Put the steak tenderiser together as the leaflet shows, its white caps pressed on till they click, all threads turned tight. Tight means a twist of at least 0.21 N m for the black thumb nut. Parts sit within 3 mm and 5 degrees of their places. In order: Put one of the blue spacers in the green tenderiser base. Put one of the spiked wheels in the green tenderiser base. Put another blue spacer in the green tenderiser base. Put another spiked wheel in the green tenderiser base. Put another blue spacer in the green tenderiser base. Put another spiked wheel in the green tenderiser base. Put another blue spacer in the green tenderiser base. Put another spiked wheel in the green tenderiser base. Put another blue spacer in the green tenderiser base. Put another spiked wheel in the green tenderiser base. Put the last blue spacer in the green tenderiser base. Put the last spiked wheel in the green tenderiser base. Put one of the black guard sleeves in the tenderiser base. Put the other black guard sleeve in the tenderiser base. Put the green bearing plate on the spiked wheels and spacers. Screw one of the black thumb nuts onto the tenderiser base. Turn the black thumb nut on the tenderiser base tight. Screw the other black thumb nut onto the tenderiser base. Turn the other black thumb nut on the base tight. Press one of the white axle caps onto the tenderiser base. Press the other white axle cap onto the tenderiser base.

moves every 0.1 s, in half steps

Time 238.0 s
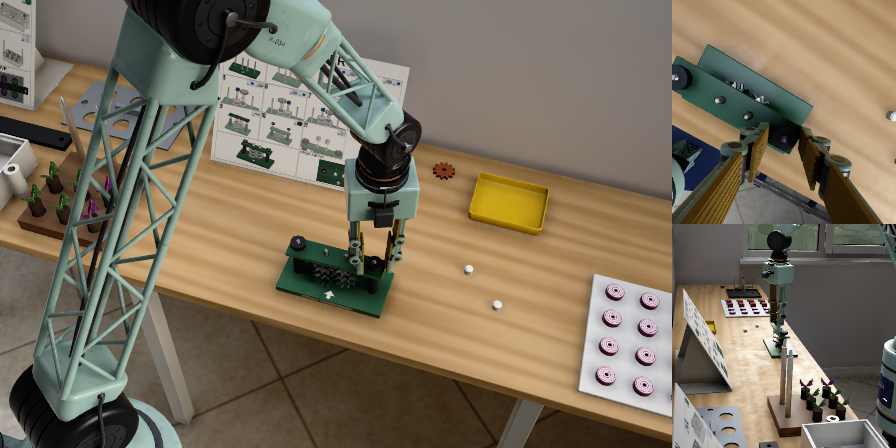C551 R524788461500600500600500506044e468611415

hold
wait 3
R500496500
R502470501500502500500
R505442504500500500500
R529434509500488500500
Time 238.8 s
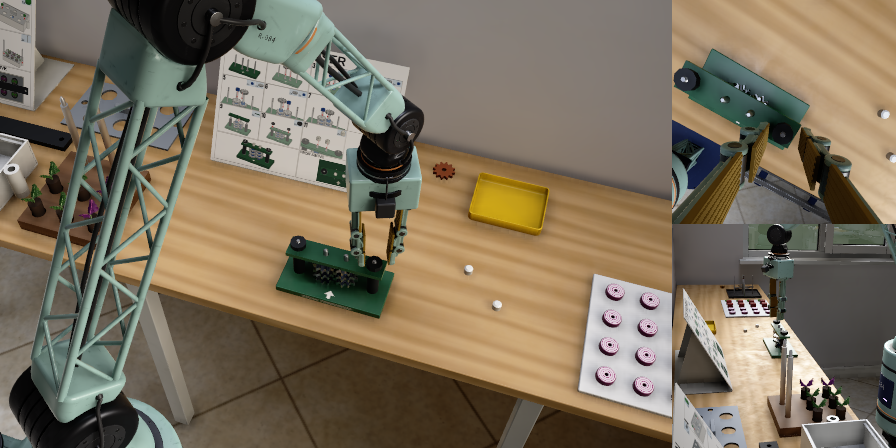C551 R525780461500600500600500507044e464609412

R557452517500476500500
R578488522499470502500
R587520524499466502500
R594542525498464499500
R593544523500464497500
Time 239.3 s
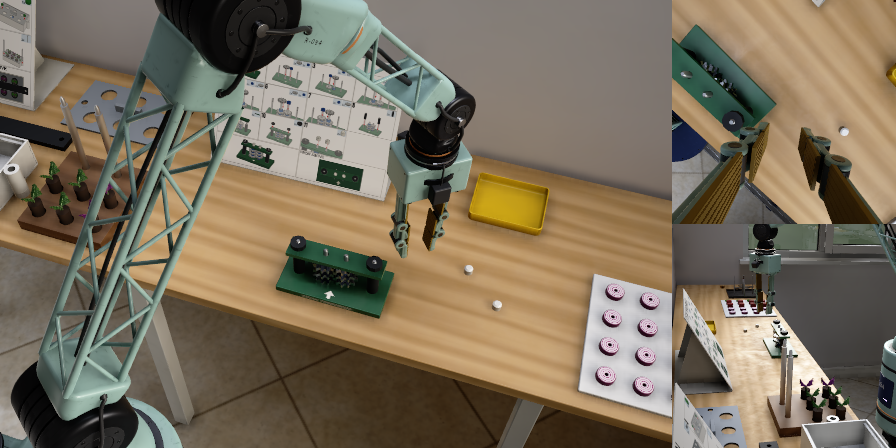C551 R546781467499600499594501535044e475614416

R592542525501462496500
R592544525503462497500
R589546525503464497500
R587550524501466496500
R574556518501472496500
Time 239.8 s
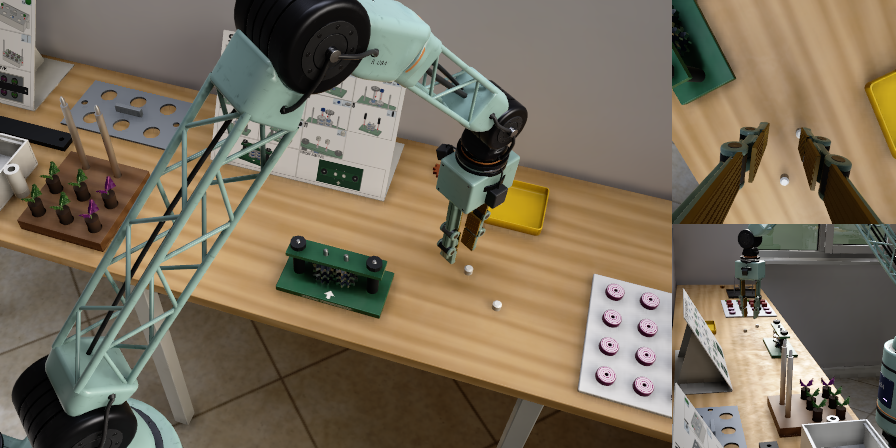C551 R569792473498600499578502563044e494628424

R554558514501478496500
R532554509502486494500
R516546506
R506528500501498496500
hold
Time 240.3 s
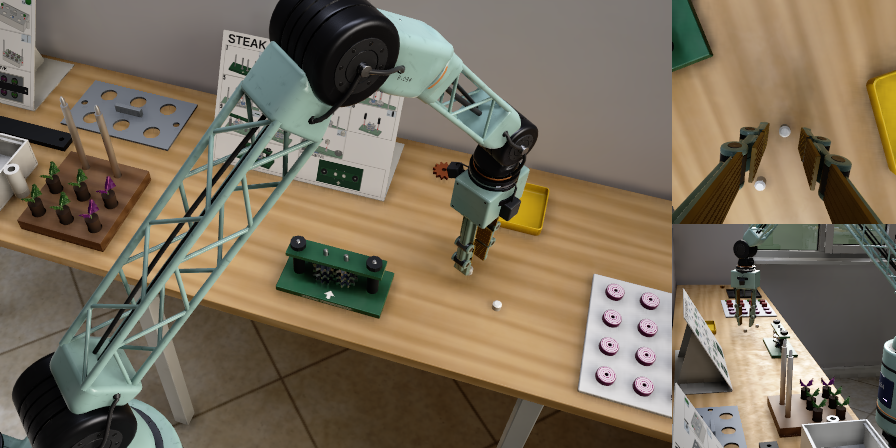C551 R575803474499600499572501569044e503637428

hold
hold
R500520500501500498494
R502538501
R502544501
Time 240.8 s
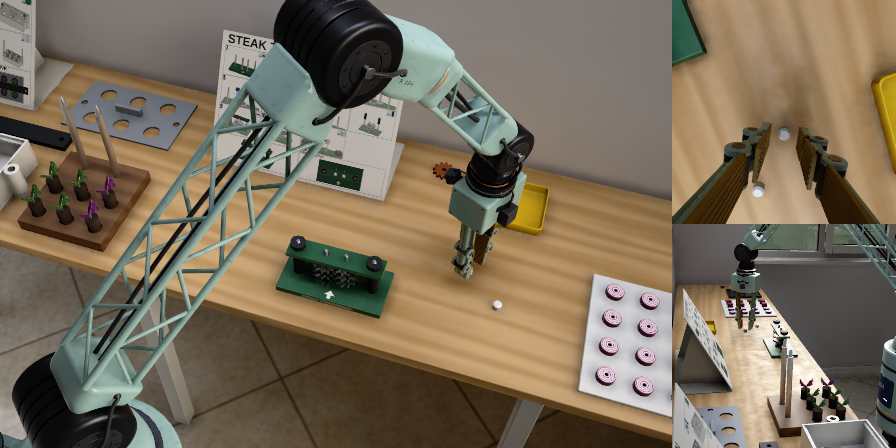C551 R575808474500600500572500569038e504638429

R500532500
R498518499
hold
hold
hold
R500500500500500500470
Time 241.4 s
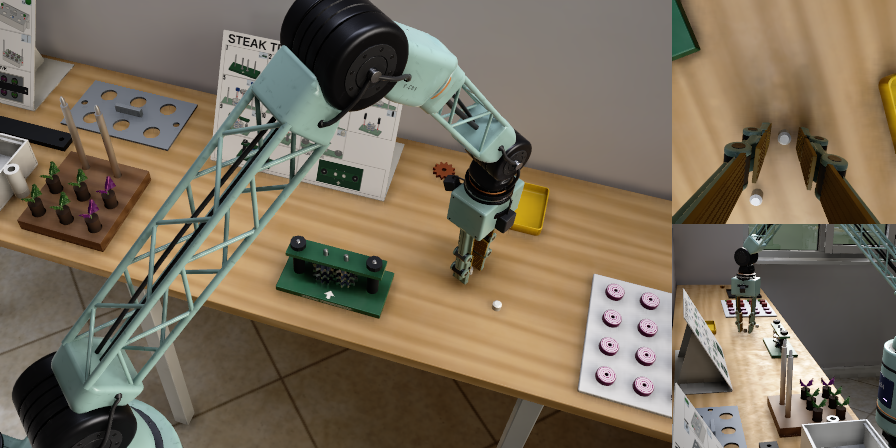C551 R575811474501600500572500569038e506640431

hold
hold
hold
hold
hold
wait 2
